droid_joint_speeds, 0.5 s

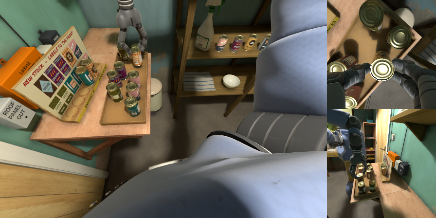R joints 129 30 -125 108 -67 27 -119, 741 -161 120, 0 1 -100, 21 -98 -1, 43, tips 0 -34 176, 15 32 178, -15 33 178. Torso joints 549. Base. Camera 119 -35 500, 49 -23 -84, -42 -91 0

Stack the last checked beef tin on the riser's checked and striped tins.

[0.03, -0.21, 0.19, -0.16, -0.14, 0.15, 1.41, 0.81, 0.000, 0.000, 0.000, 0.000, 0.000, 0.000, 0.000, 0.000, 0.000, 0.001, 0.000, 0.000, 0.000]
